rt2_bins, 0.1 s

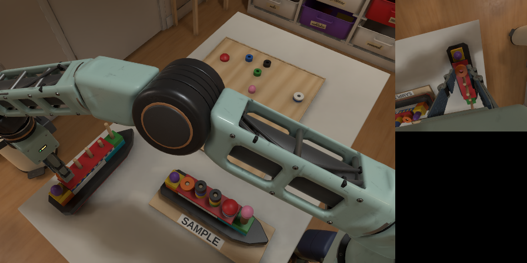R 688 200 136, 0 0 -100, 100 5 0, 34. Base. Camera 218 230 767, 35 -42 -83, -79 -61 -2

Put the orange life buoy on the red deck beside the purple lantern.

0 128 128 127 128 128 128 215 128 128 128
